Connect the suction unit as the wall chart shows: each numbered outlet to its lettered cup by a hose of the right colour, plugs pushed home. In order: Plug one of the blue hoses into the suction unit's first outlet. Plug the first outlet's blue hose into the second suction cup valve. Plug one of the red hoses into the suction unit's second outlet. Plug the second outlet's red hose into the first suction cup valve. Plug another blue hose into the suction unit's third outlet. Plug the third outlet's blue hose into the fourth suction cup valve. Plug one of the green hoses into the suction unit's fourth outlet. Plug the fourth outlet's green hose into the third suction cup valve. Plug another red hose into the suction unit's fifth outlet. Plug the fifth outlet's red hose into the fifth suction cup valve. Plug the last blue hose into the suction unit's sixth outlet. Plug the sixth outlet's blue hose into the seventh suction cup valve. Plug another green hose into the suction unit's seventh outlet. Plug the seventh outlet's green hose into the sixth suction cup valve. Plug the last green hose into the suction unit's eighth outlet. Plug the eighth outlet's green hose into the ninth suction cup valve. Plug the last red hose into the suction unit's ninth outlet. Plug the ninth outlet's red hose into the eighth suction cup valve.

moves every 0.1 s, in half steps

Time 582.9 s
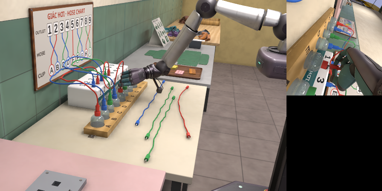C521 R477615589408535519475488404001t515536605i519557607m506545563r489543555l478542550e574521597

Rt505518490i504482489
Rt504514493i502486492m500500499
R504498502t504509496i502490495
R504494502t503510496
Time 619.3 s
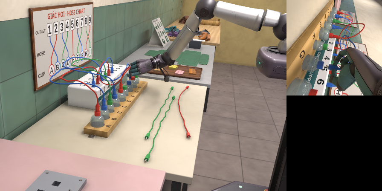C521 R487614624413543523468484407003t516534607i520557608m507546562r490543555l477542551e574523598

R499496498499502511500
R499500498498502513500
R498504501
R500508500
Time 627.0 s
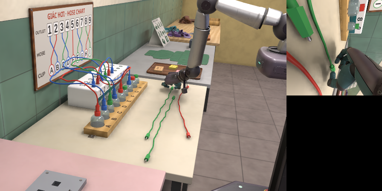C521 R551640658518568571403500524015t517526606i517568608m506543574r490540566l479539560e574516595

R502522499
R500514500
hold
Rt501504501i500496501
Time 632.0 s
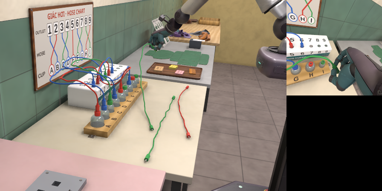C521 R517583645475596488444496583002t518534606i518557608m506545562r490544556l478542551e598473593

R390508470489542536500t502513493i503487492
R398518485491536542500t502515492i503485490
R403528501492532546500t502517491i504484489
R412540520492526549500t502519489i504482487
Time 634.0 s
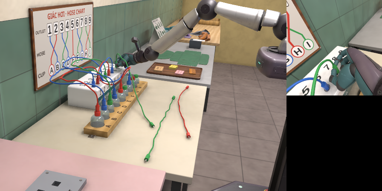C521 R468609651417555492487494599002t517534606i519558607m506545562r489544555l477542551e577524605

R494502500502500511500
R497504500501500510500
R500506500501500507500
R502508499
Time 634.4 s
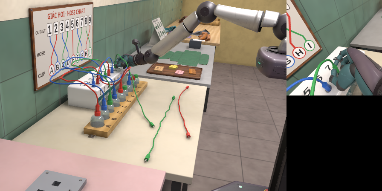C521 R467609651414551493487492599002t517534606i519558607m506545562r489544555l477542551e577528606

R502506499
R502506499
R502506499
R502506499
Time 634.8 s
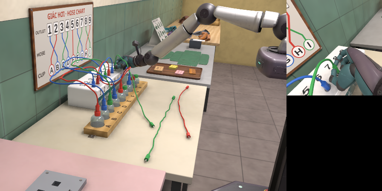C521 R467611651414550493487492599002t517534606i519558607m506545562r489544555l477542551e577530606

R503506500
R503508500
R503508500t501510495i502488493
Rt501513494i502487492r500499500
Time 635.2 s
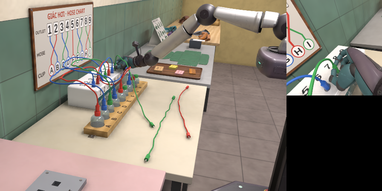C521 R466611651414550493487492599002t518534606i519558607m506545562r489544555l477542551e577531606

Rt501515493i503485491
R503498500t501517491i502484489
R503496500i501484489
hold
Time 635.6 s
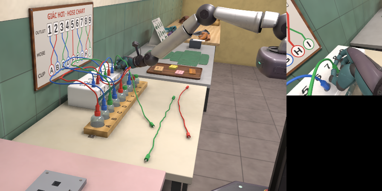C521 R466611651414550493487492599002t518535605i519557607m506545562r489543555l477542551e577530606

hold
hold
hold
R503500500500500497500t501512495i502487492m500500499r500501499l501500499
R504502499502500493500t501508497i502491494
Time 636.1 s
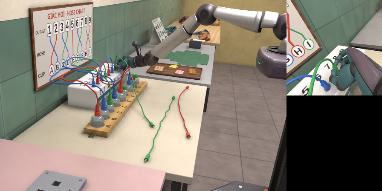C521 R467611651414550493487492599002t518534606i519557607m506545562r489543555l477542551e577530606

R504506499504500489500t501509496i502490493
R504508499505500485500t501512495i501488492
R503510500507500484500t500514493i500486491m500500501r500500501l500500501
R506512500507500484500t501516492i500485490
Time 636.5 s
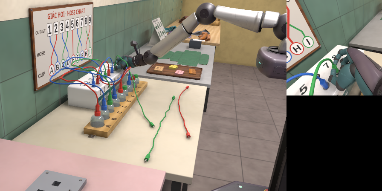C521 R467612651418557495487490599002t519534606i521557607m506545562r490544555l478542550e575529603

R504516499505500488500t501518490i502483488
R506516498503502492500t501520489i503481487
R505520496l501500500
R506522495
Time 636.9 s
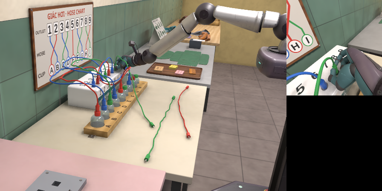C521 R467613651421561497487487598002t520534606i519557607m506545562r490544556l478542551e574529601

R506524495
R506526495
R505520496
hold
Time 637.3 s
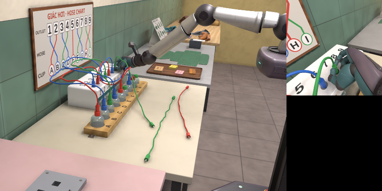C521 R467614651421561498487487598002t521535606i519558607m506545562r490544556l478542551e574530601

hold
R501500502500500500500
hold
hold
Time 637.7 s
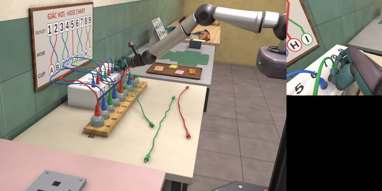C521 R467614651421561498487487598002t521535606i519557607m506545562r490544556l478542551e574530600

R502500499
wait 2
R502498499t499512494i503488493
Rt500502499i501497499
R503498500t500498500i500501500
R508494501t501496501i500504500
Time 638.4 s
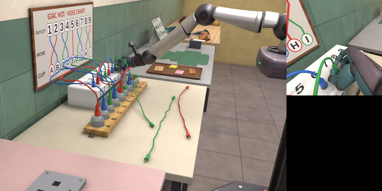C521 R467614651421561498487487598003t520534606i519558607m506545562r490544556l478542551e574530600

R543474510503494500500t499492500i499509500m500499502r500499501l500499501
R581446515506486500500t498491500i499510500m500499506r500500503
R596410510514474504500t497495500i499507500r500499505l500499504
R587392491522462507500t498499500i499502500m500500506r500498507l501497505e569378565
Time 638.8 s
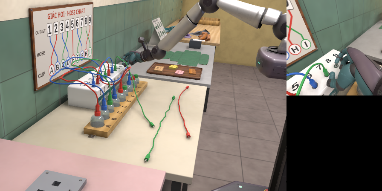C521 R479604653421561494478481596017t518525606i517568607m506544568r490543560l478541553e579516607

R574396455525452508500m500500506l501498506e567390548
R569412417522448505500t499501500r500499502
R567434387520444502500m500500504r500500502l500501503
R567450372516444500500r500500502l501500502
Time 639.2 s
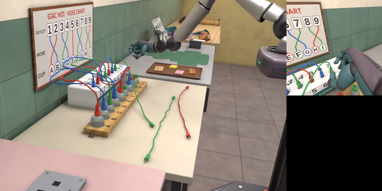C521 R491590639424561479452468582015t517526606i517568607m506544574r490541564l478539559e590498613

R570464364515442495500
R572472359513442494500r500499501
R573486358511442491500r500499501
R572498357509444489500
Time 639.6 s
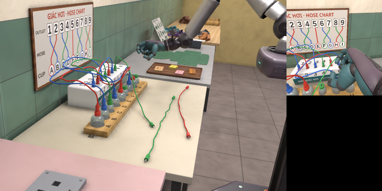C521 R502586617435566463430465562015t517526606i517568607m506544574r490540566l479539560e597487613

R569514356510444487500
R565528357510444484500
R556542357510446481500
R546552357512448477500
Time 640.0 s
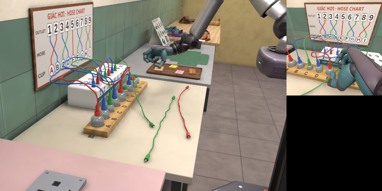C521 R515592589459575448409471530015t517526606i517568607m506544574r490540566l479539560e598483610

R532564356515448474500
R521570358516450473500
R508574359518452472500e443534446
R501574362518454472500e437538430
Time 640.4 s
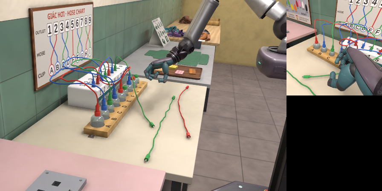C521 R519605564488584448401486499015t517526606i517568607m506544574r490540566l479539560e591487603

R497576371518456474500e436546426
R499580385516460479500
R502580416511470485500
R505578451506478492500
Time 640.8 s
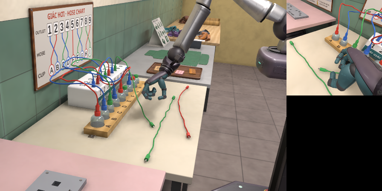C521 R520619545510589455403499476015t517526606i517568607m506544574r490540566l479539560e580496591

R506566479503486497500
R505552493502492499500
R503530500
hold
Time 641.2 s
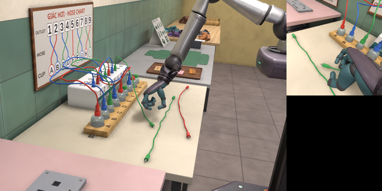C521 R520628543514589456404501471015t517526606i517568607m506544574r490540566l479539560e576504589

hold
hold
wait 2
R497514484500498500500
R491530468
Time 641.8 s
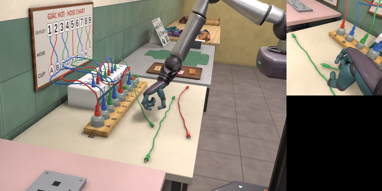C521 R520628544513589456404500472015t517526606i517568607m506544574r490540566l479539560e575505589

R488542455500496500500
R486544456500496503500
R490546467500496503500
R496548480
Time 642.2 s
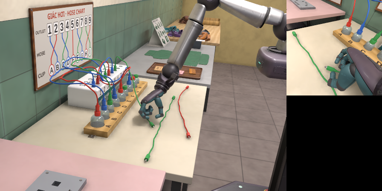C521 R518636536514589457405500469015t517526606i517568607m506544574r490540566l479539560e572513585

R499542490
R500534497
R500522500
R501512502
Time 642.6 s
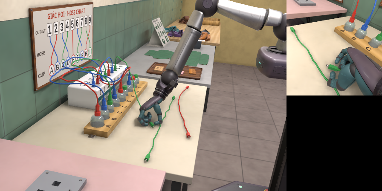C521 R517642534514589457405500469015t518526606i517568607m506544574r490540566l479539560e570519584

Rt499505500i500495500
hold
Rt499505500
Ri500496501
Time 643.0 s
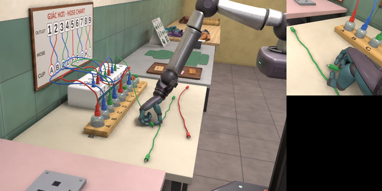C521 R517642535514589457405500469013t518526606i518564607m506544574r490540566l479539560e570519584

Ri500496501
Ri501496501
R506510500t499499500i501495500
Ri500495500
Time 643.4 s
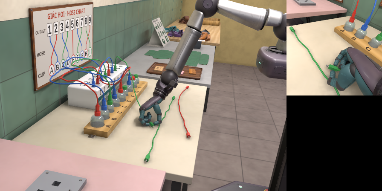C521 R517642534514589457405500469009t519528606i519559608m506544574r490540566l479539560e570519584

Ri500495500
Ri500496501
Rt499500500i500500501
Rt499508498i501494497m500500499r500500499l500500499
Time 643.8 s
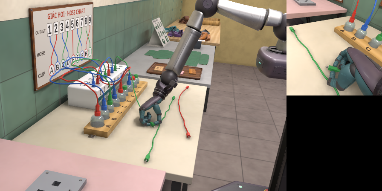C521 R516642534514589457405500469008t519527606i519555608m506544574r490540566l479539560e570519584

Rt500516494i502488492m500500497r500500497l500500497
Rt501520491i504484489
Rt500519491i503483489m500500497r500500497
Rt500519490m500500497r500500497l501501497
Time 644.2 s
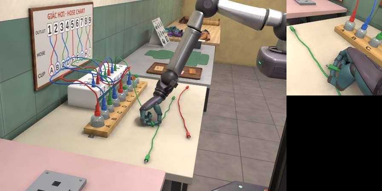C521 R517643535514589457405500469003t520532606i519555606m506544571r490540563l479539557e570519584

Rm500500497
Ri504482490m500500497r500500497
R502506499m500500497r500501497l500500498
R502496499
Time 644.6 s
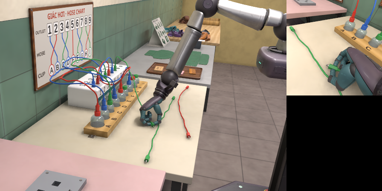C521 R517643535514589457405500469002t520533606i519555607m506544567r490540560l479540554e570519584

R503482500t500518489i504481489m500500497r500501497l500500498
R503464500
R503448500t501518489i504482489m500500497r500501498l500501498
R504456502t500513492i503486492m500501497
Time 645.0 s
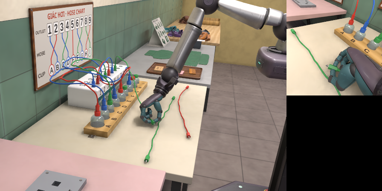C521 R517638534514589457405500469002t519533607i519555608m506544564r490541557l479540552e571515584

Rt499509495i502489495r500501499
Rr499501499l500501499
R501498502t500509494
Rr499501499
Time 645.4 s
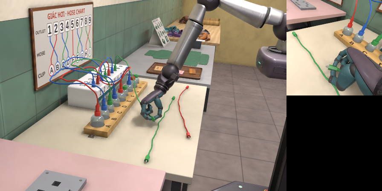C521 R517635534514589457405500469003t518532608i519555609m506545562r490542556l478541551e572512584

hold
hold
R501472502501498502500
R503442500504498505500t501511493i502488493
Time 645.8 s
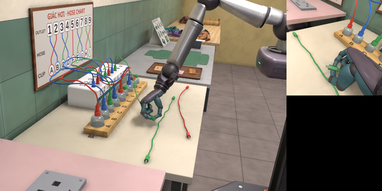C521 R517633534514589457405499468003t518532608i519555609m506545562r489543555l478542550e572512584

R502400499510494512500
R505374496518490518500e545388491
R505360493526484528500t502513492i503486492e556376479
R508362491531480534500t502515491i504484491m500500501e564376461
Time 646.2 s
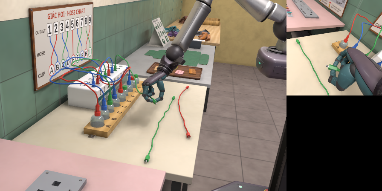C521 R517612534505595469408492462003t518532608i519555608m506545562r489543555l478542550e579494582

R509372495533478538500t502517489i504483489e567386443
R508388503534478539500t502519488i504481488
R507414523532478541500t502521486i505480486
R505440546532478541500t502522485i505479485
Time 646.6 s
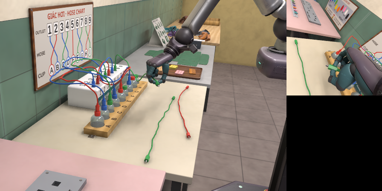C521 R517594536484598487417480447003t519532608i519555608m506545563r489543555l478542550e590475571

R502470567532478541500
R499490582534480542500t502518488i504482488m500500499r500501500
R500510595535480541500t501513492i503486492m500501498r500501499l500501499
R500524605535480541500t500510494i502489494l500501500
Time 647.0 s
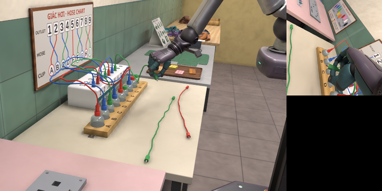C521 R516592549464593501429473435003t519533608i519555608m506545562r490543555l478542550e593473566

R500538611535480541500m500501500
R500546616537480540500m500499501r500500501
R500548616537482540500i499488493
R498548615538482541500t502510493
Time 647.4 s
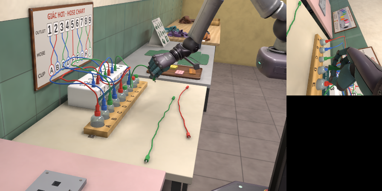C521 R514600571439578516446474420003t517533608i522555609m506545562r490543556l478543550e585481568

R498548615537482540500
R494550613537480540500e447596540
R473548613538480538500t503510493l501499500
R448548608535482538500
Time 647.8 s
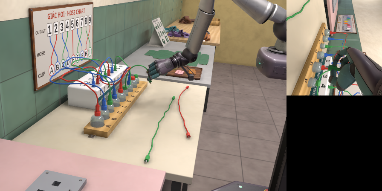C521 R512606589423559523460481410003t518532608i521555608m506545562r490543556l478542550e576497575

R416540590530484532500
R397532567522488526500t502512493i500487492
R394520546516492518500t503514492i501485491
R404514530510496512500t503516490i502483489
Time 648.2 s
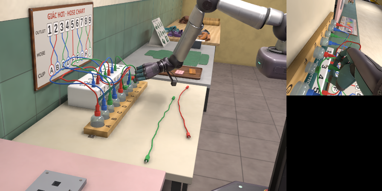C521 R493612603412541524470490405003t520532608i519555608m506545562r490543556l478542550e571514582

R428508520507498508500t503518488i503482488
R448504513504498505500t502520487i505481487
R471500506t502522485i505480485
Rt501520487i504481487
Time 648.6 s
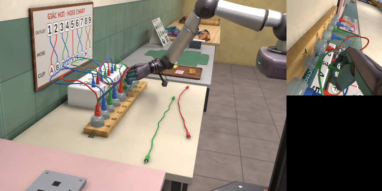C521 R484613605410538523472492404003t520532608i519555608m506545562r490543556l478542550e570521584

Rt501516491i504485491r500500499
Rt500511493i502488494m500501499l500501499
Rt500510494i502489495l500501500
R501498502501500502500i502489494
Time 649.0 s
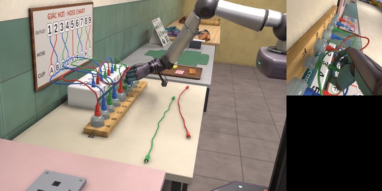C521 R484613605410538523472492404004t520532608i521555609m506546561r490543555l478542550e570521584

R498500501507498499500m500500501
R496502501511496498500i500488492l501499501
R493504501516494497500
R494506502516494497500
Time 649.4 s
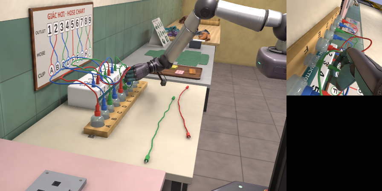C521 R483614606410537524474499403003t520532608i519555608m506546562r490543555l478542551e570521583

R496508501t499512493i503488494
R498508501506498498500
R501508502
R501508502
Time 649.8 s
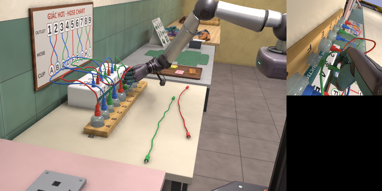C521 R482616606410537524475503403003t519532608i519555609m506546562r490543555l478542551e569522582

R503508500
R503506500
R503506500
R503506500
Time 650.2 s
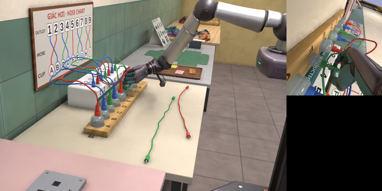C521 R482617606410537524475503403003t518532608i518555609m506546562r490543555l478542551e569523582

R501508502t501514492i503486492
R501498502t502517489i504483489r500500501
R501498502500500500500
hold
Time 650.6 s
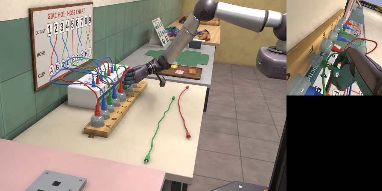C521 R482617606410537524475503403003t518532608i519555609m506546562r490543556l478542551e569523582

hold
hold
hold
R504498502495500504500t501514491i503485491r500500499
R507500505489500512500t501511493i503488493
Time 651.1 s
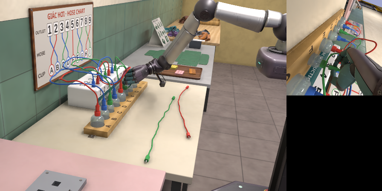C521 R482617606410536524475501403003t518532608i519555608m506546562r490543556l478542551e569523582

R508500506483500517500
R505502506486500515500t501513492i503486492
R504506505491500508500t501516490i503484490
R501508502494498502500t502518489i504482489
